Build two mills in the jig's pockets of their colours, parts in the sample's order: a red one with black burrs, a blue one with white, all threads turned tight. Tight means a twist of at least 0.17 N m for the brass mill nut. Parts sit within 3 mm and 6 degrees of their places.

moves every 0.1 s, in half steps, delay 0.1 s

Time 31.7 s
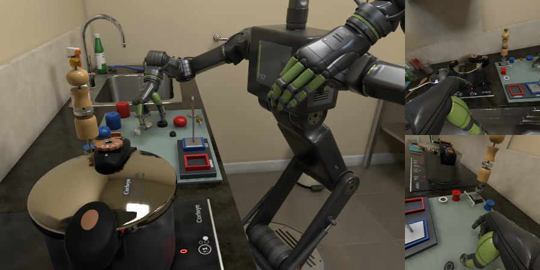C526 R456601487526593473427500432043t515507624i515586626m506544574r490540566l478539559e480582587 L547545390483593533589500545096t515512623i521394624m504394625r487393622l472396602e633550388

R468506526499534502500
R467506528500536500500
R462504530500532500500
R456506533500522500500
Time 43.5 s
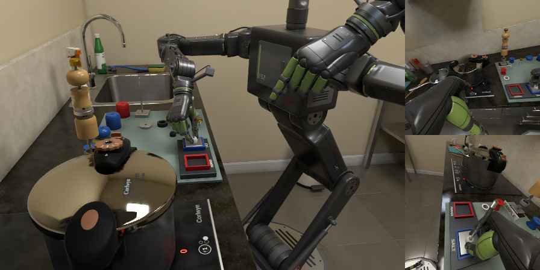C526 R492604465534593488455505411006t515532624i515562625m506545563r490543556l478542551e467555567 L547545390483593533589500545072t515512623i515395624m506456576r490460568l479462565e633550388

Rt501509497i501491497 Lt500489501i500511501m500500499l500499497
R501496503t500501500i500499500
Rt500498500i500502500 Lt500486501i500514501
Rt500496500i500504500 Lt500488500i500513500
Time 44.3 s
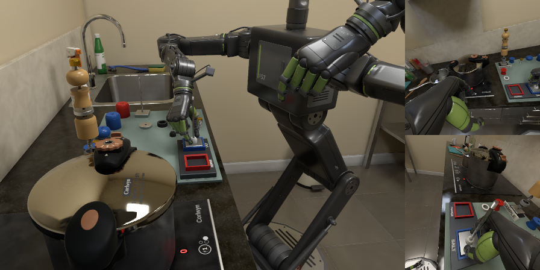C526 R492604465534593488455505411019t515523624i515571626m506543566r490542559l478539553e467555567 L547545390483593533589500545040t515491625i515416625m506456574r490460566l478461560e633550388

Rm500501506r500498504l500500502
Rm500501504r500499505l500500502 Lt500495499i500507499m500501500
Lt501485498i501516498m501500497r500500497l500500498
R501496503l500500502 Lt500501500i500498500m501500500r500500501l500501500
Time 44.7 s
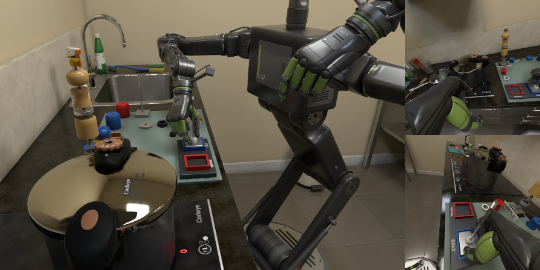C526 R492604465534593488455505411020t515522624i515571626m507543573r490540565l478539557e467555567 L547545390483593533589500545027t515483624i515426625m506457574r490460566l479461560e633550388

R498486504 L494504508m500500501r500500501l500500501
R492470507l500500502 L479514514t499508501l500500501
R483456520 L462528521
R478446538500502500500l501500501e506468541 L447542529500498500500
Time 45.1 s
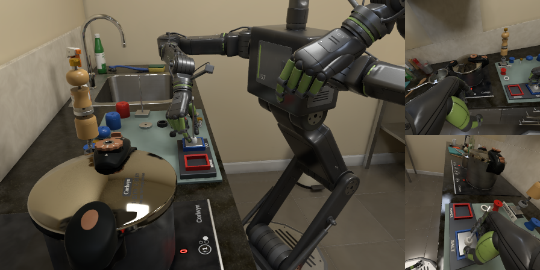C526 R490600466534593488455505411020t515522624i515571626m507543574r490540566l478539559e467552569 L543547392483593533589500545031t515485624i515422625m506457574r490460566l479461560e632549387

R475442557500506500500e513462561 L437548535500494500500
R474442575500512500500 L432554539500494500500
R474446584500516500500 L432556539499494502500
R475448586497520501500 L430554538499492502500
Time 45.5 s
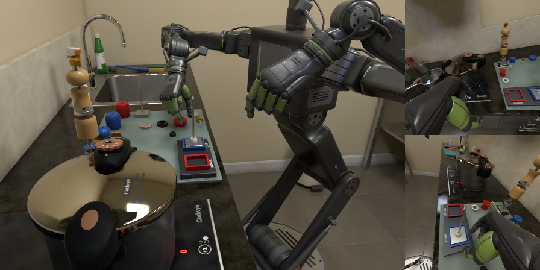C526 R485587479533593485449505414020t515522624i515571626m507543574r490540566l479539560e472545586 L529559399483593533588499548032t515486625i515421625m506457574r490460566l479461560e626547384

R477452587497520501500 L429554537499492502500
R477452587500520500500 L429556537500494500500
R475452586500520500500 L430556538500494500500
R477452587500520500500 L430556535501492503500e429484485
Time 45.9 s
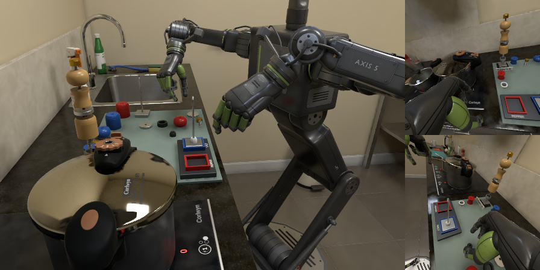C526 R480578496530593480437503422020t515522624i515571626m507543574r490540566l479539560e480544600 L515570406481593532586500552032t515486625i515421625m506457574r490460566l479461560e616545381

R478452585499520502500 L431554536501492503500e422488489
R478450585497522501500 L431554536499492502500
R477452587498522499500 L430556535500492500500
R475452586500520500500 L430554535500494500500
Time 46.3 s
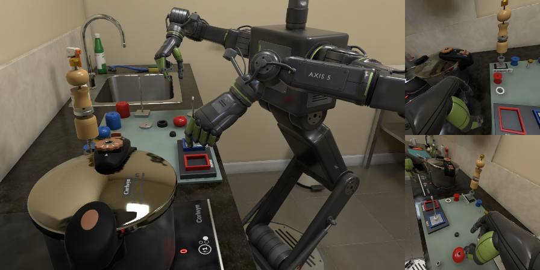C526 R474566517525593473424501435020t515522624i515571626m507543574r490540566l479539560e497545619 L497585415479593531582500557032t515486625i515421625m506457574r490460566l479461560e593543378

R475452586500520500500 L430554535499494502500
R478450585500520500500 L432554535499494502500
R478450585499520502500 L439552531500494500500
R480452582499516502500 L450542526e434514518
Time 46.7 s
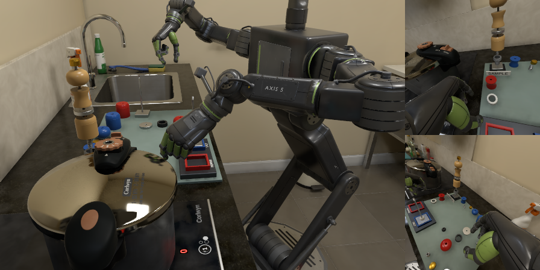C526 R468556537520593468415501448020t515522624i515571626m507543574r490540566l479539560e509548626 L481597423478593530580500560032t515486625i515421625m506457574r490460566l479461560e573547381

R482456574500512500500 L463530519
R484460566 L475520514
R488470548502502501500 L487512507
R492478532502502501500
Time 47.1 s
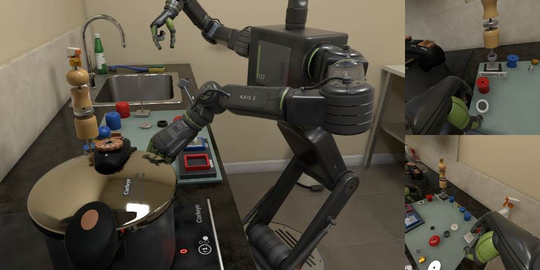C526 R464547553517593466411500454020t515522624i515571626m507543574r490540566l479539560e513549628 L473604427478593530579500561032t515486625i515421625m506457574r490460566l479461560e566549384

R498486517 L501498498
hold
hold
R503498499
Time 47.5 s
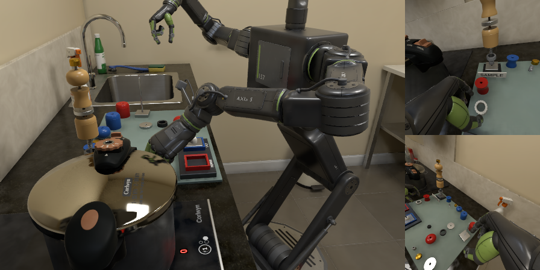C526 R463545556517593467411500455020t515522624i515571626m507543574r490540566l479539560e513549628 L472604427477593530579500561032t515486625i515421625m506457574r490460566l479461560e565549384

hold
R503498499
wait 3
L504498497
R505498496 L505498496
L506498497
hold
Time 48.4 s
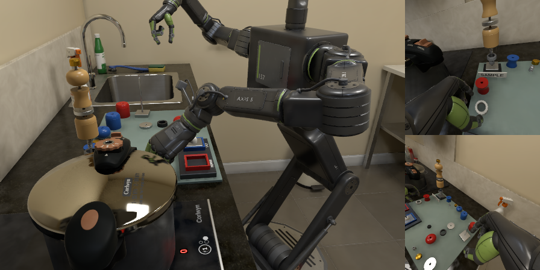C526 R463545556517593467411500455020t515522624i515571626m507543574r490540566l479539560e513549628 L473604426477593530579500561032t515486625i515421625m506457574r490460566l479461560e566549384

R504496497
hold
hold
R503498499 L499508502
L496522507
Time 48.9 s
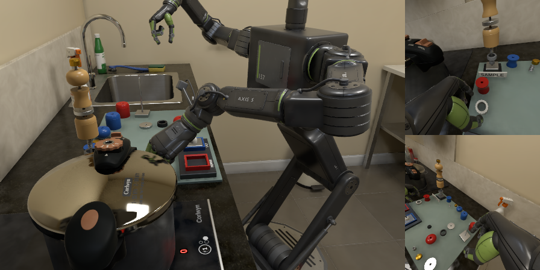C526 R463545556517593467411500455020t515522624i515571626m507543574r490540566l479539560e513549628 L473605427477593530579500561032t515486625i515421625m506457574r490460566l479461560e566550384

L495530509
L495530509
L498524508
L499518506
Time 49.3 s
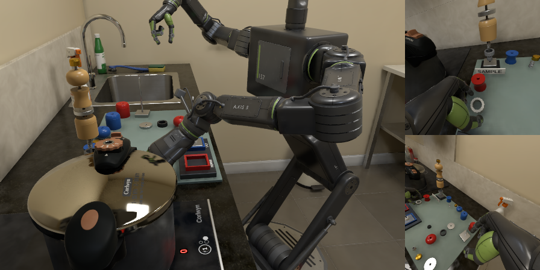C526 R463545556517593467411500455020t515522624i515571626m507543574r490540566l479539560e513549628 L471611429477593530579500561032t515486625i515421625m506457574r490460566l479461560e563554385

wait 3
L503498499
hold
hold
Lt500495500i500503500
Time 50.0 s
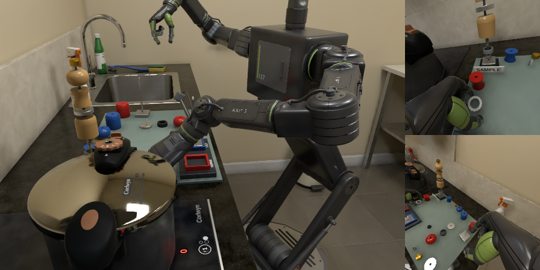C526 R463545556517593467411500455020t515522624i515571626m507543574r490540566l479539560e513549628 L471613429477593530579500561032t515486625i515421625m506457574r490460566l479461560e562555385

Lt500494500i500505500
Lt500494500
Lt500495500i500504500
Lt500496500i500504500
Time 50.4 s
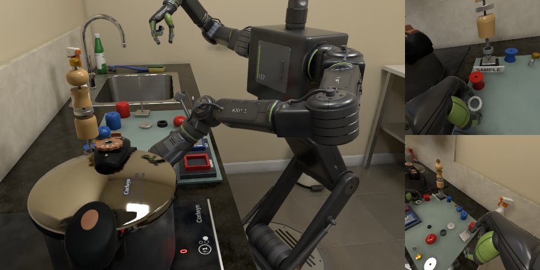C526 R463545556517593467411500455020t515522624i515571626m507543574r490540566l479539560e513549628 L471613429477593530579500561023t515480625i515426625m506457574r490460566l479461560e562555385

Lt500496500i500504500
Lt500495500i500499500
Lt500493498i500506499l500500499
Lt501486496i501515497m500500497r500500497l500500497
Lt502479493i503524493l501500497
